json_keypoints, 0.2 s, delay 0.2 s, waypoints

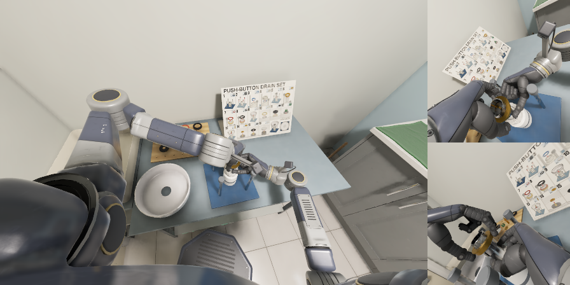R 406 5 138, -42 90 -14, 91 42 0, 15, tips 15 25 124, 15 66 125, 7 45 62, -10 42 56, -22 42 51. L 400 11 182, -1 0 -100, -96 29 0, 56, tips 15 -11 125, 24 -82 125, 6 -82 125, -10 -40 66, -22 -39 60. Base. Head 13 52. Camera 106 18 664, 60 14 -79, 23 -97 0
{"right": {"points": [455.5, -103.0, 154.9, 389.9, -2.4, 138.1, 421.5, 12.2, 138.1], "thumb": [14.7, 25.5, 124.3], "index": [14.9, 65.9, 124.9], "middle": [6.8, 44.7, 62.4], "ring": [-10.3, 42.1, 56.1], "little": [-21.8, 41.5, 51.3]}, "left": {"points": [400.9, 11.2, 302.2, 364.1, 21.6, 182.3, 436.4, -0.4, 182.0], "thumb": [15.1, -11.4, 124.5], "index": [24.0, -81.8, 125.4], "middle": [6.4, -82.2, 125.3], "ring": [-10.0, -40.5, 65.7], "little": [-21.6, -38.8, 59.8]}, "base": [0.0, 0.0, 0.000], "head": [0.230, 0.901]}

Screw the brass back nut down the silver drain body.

{"right": {"points": [456.6, -103.7, 154.6, 396.5, -0.7, 137.9, 415.3, 8.2, 137.8], "thumb": [15.9, 47.5, 118.3], "index": [18.9, 46.7, 118.9], "middle": [6.9, 44.7, 62.3], "ring": [-10.5, 42.1, 55.9], "little": [-21.3, 40.7, 51.5]}, "left": {"points": [400.5, 9.4, 302.3, 369.1, 7.5, 182.3, 432.0, 12.6, 182.3], "thumb": [15.1, -16.4, 124.5], "index": [24.0, -76.8, 125.4], "middle": [6.4, -77.2, 125.3], "ring": [-10.0, -40.5, 66.7], "little": [-21.3, -38.8, 59.8]}, "base": [-0.2, -0.1, 0.000]}
